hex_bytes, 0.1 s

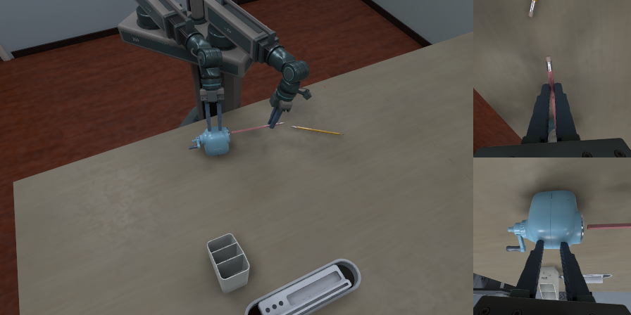R -76 850 744, 5 82 -57, 100 -1 7, 26. L 134 885 794, -24 97 -6, 24 0 -97, 8. Camera 958, 0 81 58, 100 0 0

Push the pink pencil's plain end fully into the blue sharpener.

800800800800800800ACA7E780D8138108227FFFFF
